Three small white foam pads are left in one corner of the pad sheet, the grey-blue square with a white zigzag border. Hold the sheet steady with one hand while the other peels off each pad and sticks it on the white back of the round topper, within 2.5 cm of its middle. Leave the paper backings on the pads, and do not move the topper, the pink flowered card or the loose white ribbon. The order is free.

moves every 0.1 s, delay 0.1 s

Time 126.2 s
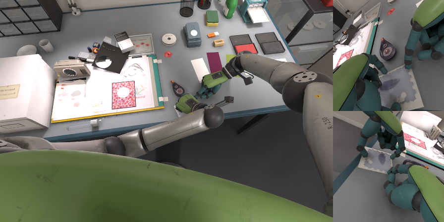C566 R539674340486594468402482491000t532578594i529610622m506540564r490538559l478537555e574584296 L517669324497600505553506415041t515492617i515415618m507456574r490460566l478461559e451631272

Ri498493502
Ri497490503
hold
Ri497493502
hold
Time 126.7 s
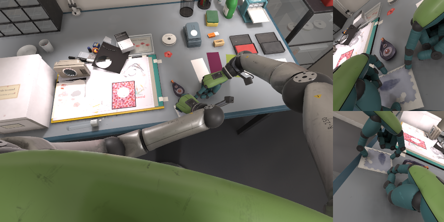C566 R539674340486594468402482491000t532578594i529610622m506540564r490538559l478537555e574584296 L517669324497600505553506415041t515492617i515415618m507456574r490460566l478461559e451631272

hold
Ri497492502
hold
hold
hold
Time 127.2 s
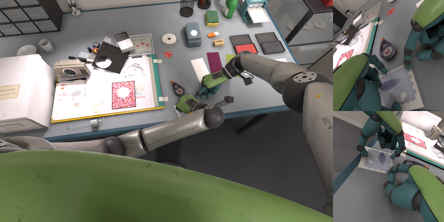C566 R539674340486594468402483491000t532578594i529610621m506540564r490538559l478537555e574584296 L517669324497600505553506416041t515492617i515415618m507456574r490460566l478461559e451631272

hold
hold
hold
Ri497492503
hold
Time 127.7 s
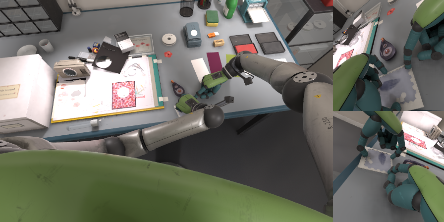C566 R539674340486594468402483491000t532578594i529610621m506540564r490538559l478537555e574584296 L517669324497600505553506416041t515492617i515415618m507456574r490460566l478461559e451631272

hold
hold
hold
L501501501
L501501502
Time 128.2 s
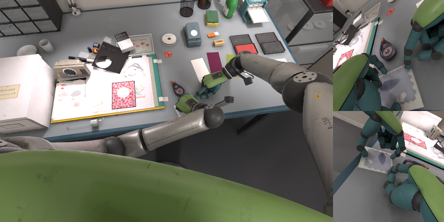C566 R539674340486594468402483491000t532578594i529610621m506540564r490538559l478537555e574584296 L517669324497600505553506415041t515492617i515415618m507456574r490460566l478461559e451631272

L500501503
Ri498492503 L499501503
L498501503
hold
L498501502
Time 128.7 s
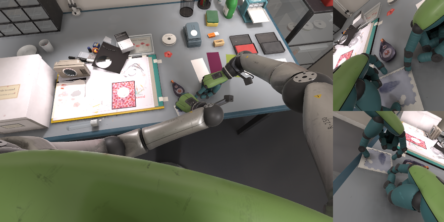C566 R539674340486594468402483491000t532578594i529610621m506540564r490538559l478537555e574584296 L517669325497600505553506415042t515492617i515415618m507456574r490460566l478461559e451630272

hold
Ri497491503 L499501502
L499501502
L499501502
L498501502
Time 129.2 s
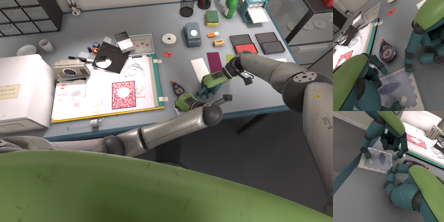C566 R539674340486594468402483491000t532578594i529610621m506540564r490538559l478537555e574584296 L516670326497600505553506415042t515492617i515415618m507456574r490460566l478461559e450630273

L497501503
L497501504t499500500
L497501504
L497501504
L498501503
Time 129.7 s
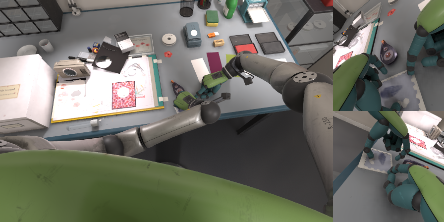C566 R539674340486594468402482491000t532578594i529610621m506540564r490538559l478537555e574584296 L515670328497600505553506416042t515492617i515415618m507456574r490460566l478461559e449630273

hold
hold
hold
Lt500499500
hold
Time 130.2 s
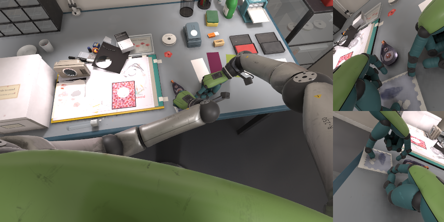C566 R539674340486594468402483491000t532578594i529610621m506540564r490538559l478537555e574584296 L514670328497600505553506416042t515492617i515415618m507456574r490460566l478461559e449630274

hold
hold
hold
hold
hold
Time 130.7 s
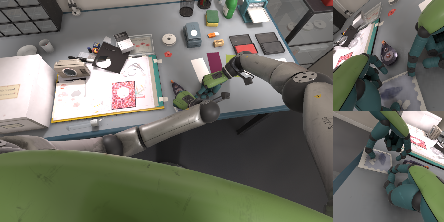C566 R539674340486594468402483491000t532578594i529610621m506540564r490538559l478537555e574584296 L514670328497600505553506416041t515491617i515415618m507456574r490460566l478461559e449630274

Lt501500500
hold
hold
Lt501501500
hold
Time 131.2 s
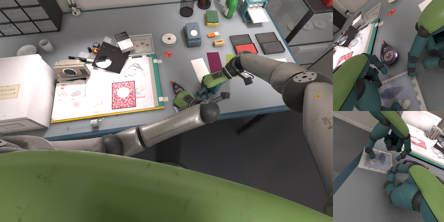C566 R539674340486594468402483491000t532578594i529610621m506540564r490538559l478537555e574584296 L514670328497600505553506415041t515491617i515415618m507456574r490460566l478461559e449630274

hold
hold
Ri497492502
hold
hold
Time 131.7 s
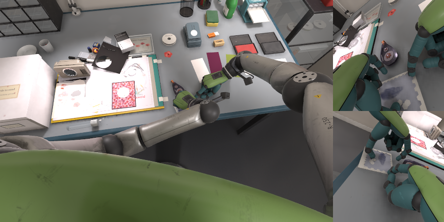C566 R539674340486594468402483491000t532578594i529610621m506540564r490538559l478537555e574584296 L514670328497600505553506415041t515492617i515415618m507456574r490460566l478461559e449630274

L500500500
Ri497491503 L501499499
L501497499t500498497i500503496
L501492499t501491490i501508490
L501487499t501488490i501512491
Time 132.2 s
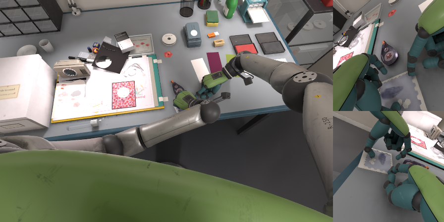C566 R539674340486594468402483491000t532578594i529610621m506540564r490538559l478537555e574584296 L515669328497600505553506415039t515490615i515417615m507456574r490460566l478461559e449630273

L502486498500503500500t501489494i501511495
L503489497500508500500t501491498i501509499
L503494497499513501500t501490499i501510499
L503499498499517501500i501505500
L503502497499518500500i501505500
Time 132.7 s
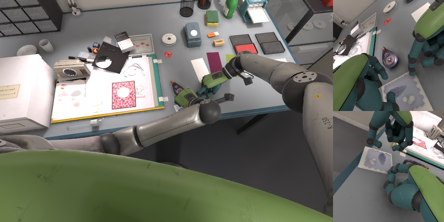C566 R539674340486594468402483491000t532578594i529610621m506540564r490538559l478537555e574584296 L516663327497600505540506409013t517473607i517434608m507456574r490460566l478461559e447630275

L504503496499518499500t500497500i500502500e480499507
Ri497491504 L504504496499519500500t499504500i500503499m499500499r500500499l501500499
L504504497499519500500t500502500i500502500m499500500r501500500l501500500
L504503496498519500500t500497500
Ri497492503 L504503496499518500500t501496500m500500501
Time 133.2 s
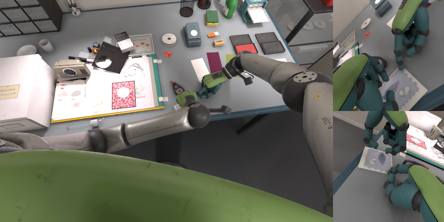C566 R539674340486594468402482491000t532578594i529610622m506540564r490538559l478537555e574584296 L518665324499600504506504400010t517472606i518438608m506457574r490460566l479461559e437629278

Ri497491503 L504503497499515499500t500499500r499500500
L503503497499512499500t500500499i500503499m500500499r499500499l500500499
L502502498499509500500t500499500i500501500m500499500r499500500l500500501
L501501499500506500500t500498499i500502499l500499500
Ri497491502 Lt500499500i500499500m500500501l500500501
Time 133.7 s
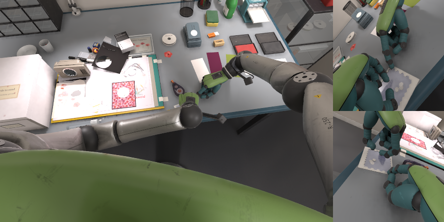C566 R539674340486594468402482491000t532578594i529610622m506540564r490538559l478537555e574584296 L520666323500600503482503402006t517468606i518440608m506456573r490460566l479461559e431628281

Lt500499500
Ri498493502
hold
hold
L500507499499500500500
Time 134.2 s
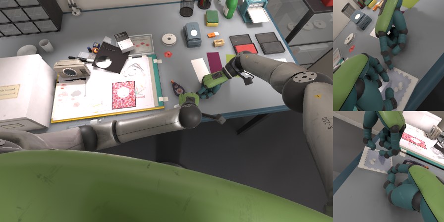C566 R539674340486594468402482491000t532578594i529610621m506540564r490538559l478537555e574584296 L520666322500600503480503402005t517467606i518439608m506457574r490460566l478461560e430628281

Ri497492502 L499512498499499500500e499500499
L500513498
L500512499
Ri497492503 L500510499
Ri497491503 L500506500
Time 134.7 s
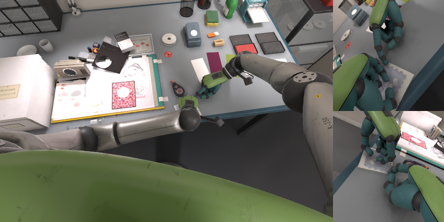C566 R539674340486594468402483491000t532578594i529610621m506540564r490538559l478537555e574584296 L520672322500600502481502402005t517467606i518439608m506457574r490460566l479461560e430628280

hold
hold
hold
hold
hold
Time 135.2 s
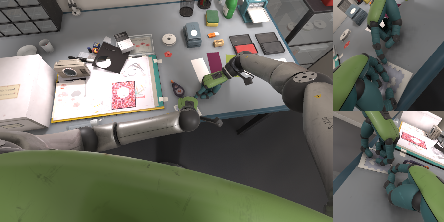C566 R539674340486594468402483491000t532578594i529610621m506540564r490538559l478537555e574584296 L520673322500600502481502402005t517467606i518439608m506457574r490460566l478461560e430628280

Ri497491503
hold
L500501500
hold
L500501500
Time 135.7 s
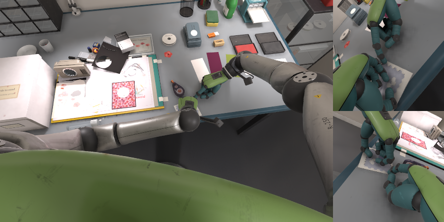C566 R539674340486594468402483491000t532578594i529610621m506540564r490538559l478537555e574584296 L520673322500600502481502402005t517467606i518439608m506457574r490460566l479461560e430628280

L500501501
L500502501
Ri497492504 L500500500
hold
hold
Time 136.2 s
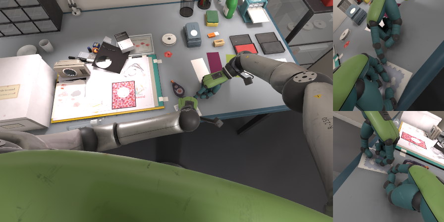C566 R539674340486594468402483491000t532578594i529610622m506540564r490538559l478537555e574584296 L520673322500600502481502402004t517467606i518439608m506457574r490460566l478461560e430628280

Ri497490503
Ri497489503
hold
Ri497491502
Ri498493502
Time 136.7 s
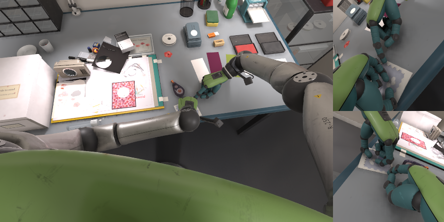C566 R539674340486594468402482491000t532578594i529609622m506540564r490538559l478537555e574584296 L520673322500600502481502402004t517467606i518439608m506457574r490460566l478461560e430628279

hold
hold
hold
hold
hold
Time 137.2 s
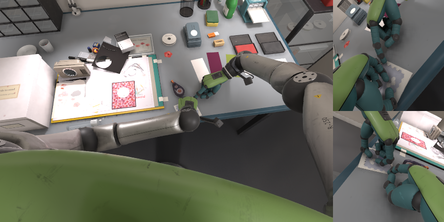C566 R539674340486594468402482491000t532578594i529610621m506540564r490538559l478537555e574584296 L520673322500600502481502402004t517467606i518439608m506457574r490460566l478461560e430628279

L500501502
Ri497492502
hold
L500501501t500497500i500503500
Lt500496500i500505500
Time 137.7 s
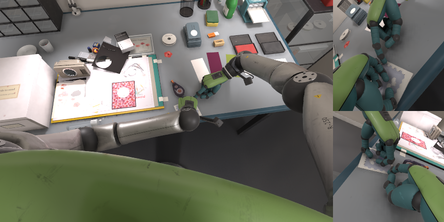C566 R539674340486594468402483491000t532578594i529610621m506540564r490538559l478537555e574584296 L520674322500600502481502402004t517467606i518439607m506457574r490460566l479461560e430628280

Ri497492503
Li500504500
Lt500501501
Lt500501499i500501499m500500499r500500499l500500499
Lm500500497r500500497l501500498
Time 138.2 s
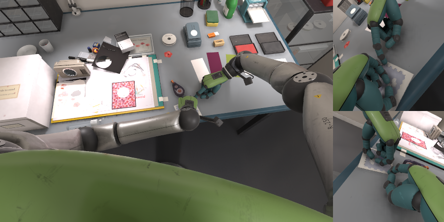C566 R539674340486594468402483491000t532578594i529610621m506540564r490538559l478537555e574584296 L520673322500600503481503402000t517464606i519444608m506457574r490460566l478461560e430628280

Lt500499499i500502499l501500497
Lm500500497r500500497
Lr500499498l500499498
hold
hold
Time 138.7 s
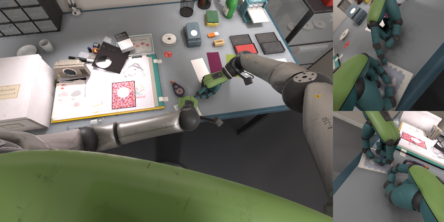C566 R539674340486594468402483491000t532578594i529610621m506540564r490538559l478537555e574584296 L520674322500600503481503402000t517465606i519444607m506457570r490459562l479460556e430628280

Lm500500499
hold
hold
hold
Ri497492503
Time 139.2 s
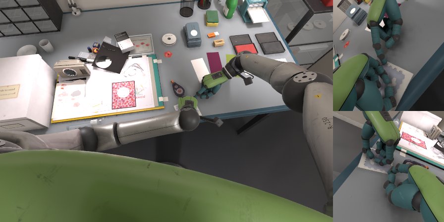C566 R539674340486594468402483491000t532578594i529610621m506540564r490538559l478537555e574584296 L520674322500600503481502402000t517465606i519444607m506457569r490459562l478460556e430628280

hold
hold
hold
hold
hold
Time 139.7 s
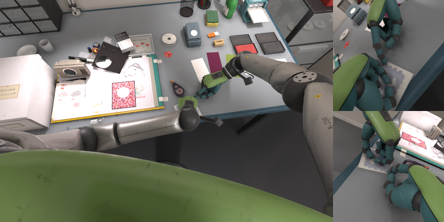C566 R539674340486594468402483491000t532578594i529610621m506540564r490538559l478537555e574584296 L520674322500600503481502402000t517465606i519444607m506457569r490459562l478460556e430628280

hold
hold
hold
hold
hold
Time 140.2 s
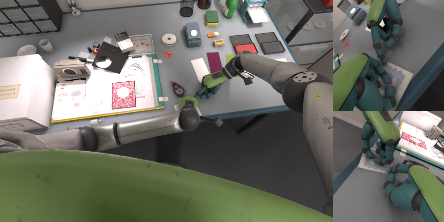C566 R539674340486594468402483491000t532578594i529610621m506540564r490538559l478537555e574584296 L520674322500600503481502402000t517465606i519444607m506457569r490459562l478460556e430628280

hold
hold
hold
Ri497491503
L500500500
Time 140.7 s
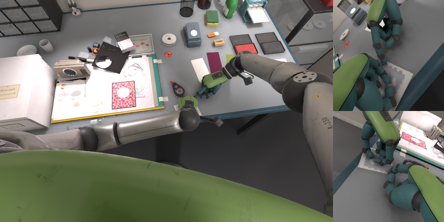C566 R539674340486594468402483491000t532578594i529610621m506540564r490538559l478537555e574584296 L520674322500600503481502402000t517465606i519444607m506457569r490459562l478460556e430628280

hold
L500499500
hold
L500498500
L500496500
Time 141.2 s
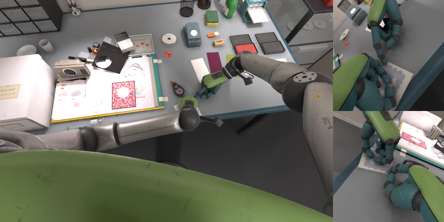C566 R539674340486594468402482491000t532578594i529610621m506540564r490538559l478537555e574584296 L520673322500600502481502402000t517465606i519444607m506457569r490459562l478460556e430628280

L500496500
hold
hold
hold
hold
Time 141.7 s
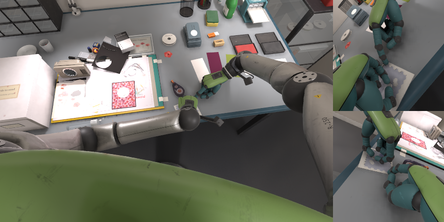C566 R539674340486594468402482491000t532578594i529610621m506540564r490538559l478537555e574584296 L520672322500600502481502402000t517465606i519444607m506457569r490459562l478460556e430628280

hold
Ri497492502 L500495501
L499489501
L493483503500501500500
L485480505499503500500
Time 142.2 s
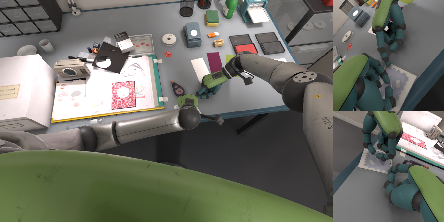C566 R539674340486594468402482491000t532578594i529610621m506540564r490538559l478537555e574584296 L519669322500600502481502402000t517465606i519444607m506457569r490459562l478460556e430628280

Ri497491503 L473480510499507500500
L463484513500511500500e455484513
L461489514500513500500e450479513
L462494513499514500500
L460497514499515500500
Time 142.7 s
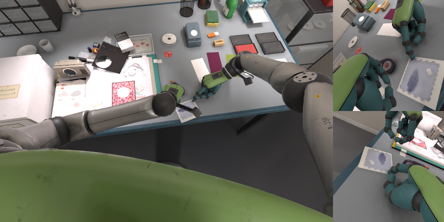C566 R539674340486594468402483491000t532578594i529610621m506540564r490538559l478537555e574584296 L502660328501600502464502407000t517465606i519444607m506457569r490459562l478460556e411622285

L456499516499515500500
L453500516499515500500
L452500517499516500500
L453501516499516500500e458455504
L452501517499516501500
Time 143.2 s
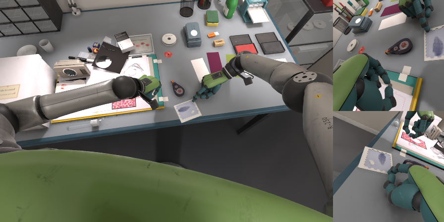C566 R539674340486594468402483491000t532578594i529610621m506540564r490538559l478537555e574584296 L477660337500600501438501421000t517465606i519444607m506457569r490459562l478460556e384604287

L456501515499516500500
Ri498491504 L460501514499515500500
L460502514500511500500
L460505514500507500500
Ri497491503 L465507512
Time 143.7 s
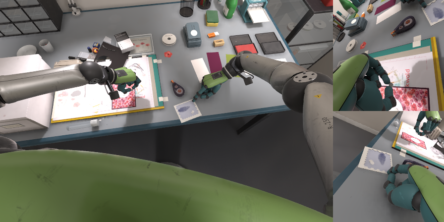C566 R539674340486594468402482491000t532578594i529610622m506540564r490538559l478537555e574584296 L454661345500600500420500440000t517464606i519445607m506457569r490459562l478460556e369582288

Ri497491503 L472508510499501500500
L480507507
L487505504
Ri497491502 L493503502
hold
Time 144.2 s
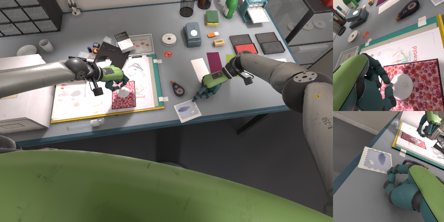C566 R539674340486594468402482491000t532578594i529609622m506540564r490538559l478537555e574584296 L442664349500600500419500441000t517464606i519445607m506457569r490459562l478460556e365576287

Ri497493502
hold
hold
hold
hold
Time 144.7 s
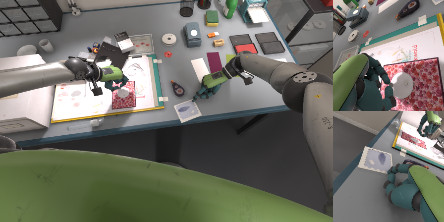C566 R539674340486594468402482491000t532578594i529610621m506540564r490538559l478537555e574584296 L442664349500600500419500441000t517464606i519445607m506457569r490459562l478460556e365576287

hold
hold
hold
hold
hold
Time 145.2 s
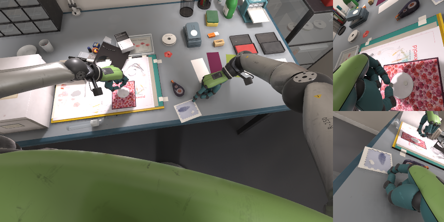C566 R539674340486594468402483491000t532578594i529610621m506540564r490538559l478537555e574584296 L442664349500600499419500441000t517464606i519445607m506457569r490459562l478460556e365576287

hold
hold
hold
hold
hold
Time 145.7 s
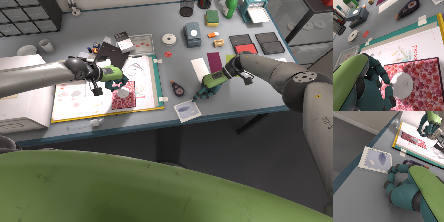C566 R539674340486594468402483491000t532578594i529610621m506540564r490538559l478537555e574584296 L442664349500600500419500441000t517464606i519445607m506457569r490459562l478460556e365576287

hold
hold
hold
hold
hold
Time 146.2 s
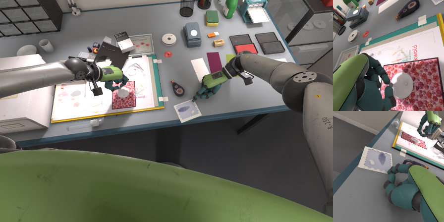C566 R539674340486594468402483491000t532578594i529610621m506540564r490538559l478537555e574584296 L442664349500600500419500441000t517464606i519445607m506457569r490459562l478460556e365576287

hold
L500504501
L499508501i500501500
Ri497492502 L499511500m500500501
L499512500
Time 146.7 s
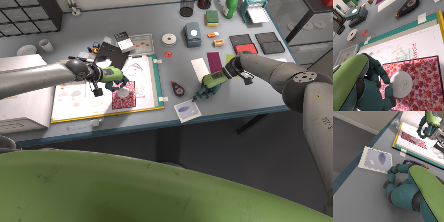C566 R539674340486594468402483491000t532578594i529610621m506540564r490538559l478537555e574584296 L441666350500600500419500441000t517464606i519445607m506457569r490459562l478460556e366577287

L500511501t500499500r500500501l501500501
Ri497492503 L500508501
Ri497491503 L500505500m500500501
L500503500
L500502500
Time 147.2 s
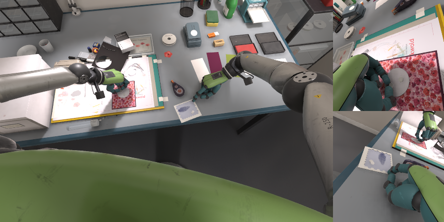C566 R539674340486594468402483491000t532578594i529610621m506540564r490538559l478537555e574584296 L441671350500600500419500441000t517464606i519445608m506457570r490459563l479460557e367579288

L500502500
L500501500
Lt500501500i500499500
Lt500502500i500498500
Lt500503500i500497500
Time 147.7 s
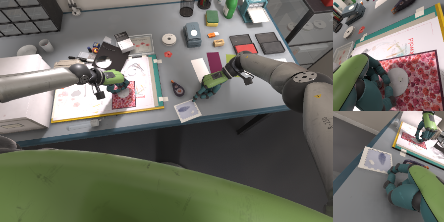C566 R539674340486594468402483491000t532578594i529610621m506540564r490538559l478537555e574584296 L441671350500600500419500441000t517464606i519444608m506457571r490459563l479460557e367580288

Li499495500m500500502r500500501l500500501
Ri497491503 Lr500500502l500500502
Lm500500502
Lm500500502r500500502
Lr500501501l500501501
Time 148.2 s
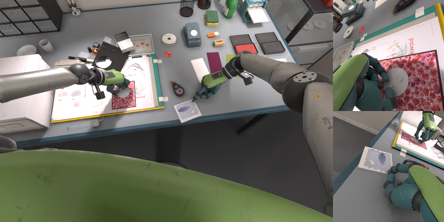C566 R539674340486594468402483491000t532578594i529610621m506540564r490538559l478537555e574584296 L441671350500600500419500441004t517467606i518439608m506457573r490459565l479460559e367580288

Ri497492504
hold
hold
Ri497492503
Ri497493502
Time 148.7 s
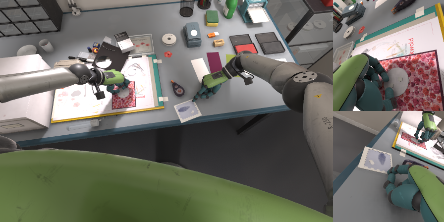C566 R539674340486594468402482491000t532578594i529610622m506540564r490538559l478537555e574584296 L441671350500600500419500441004t517467606i518438608m506457574r490460566l478461559e367580288

hold
Ri497492502
Ri497493502
hold
Ri497492502
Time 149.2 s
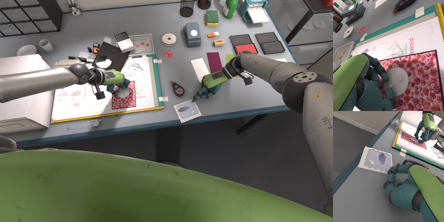C566 R539674340486594468402482491000t532578594i529610621m506540564r490538559l478537555e574584296 L441671350500600500419500441004t517467606i518438608m506457574r490460566l478461559e367580288

hold
hold
hold
Ri497492503
hold
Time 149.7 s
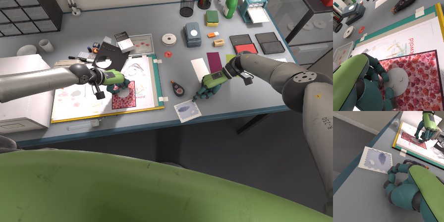C566 R539674340486594468402483491000t532578594i529610621m506540564r490538559l478537555e574584296 L441671350500600500419500441004t517467606i518438608m506457574r490460566l478461559e367580288

hold
hold
hold
Le500493506
Le501488510
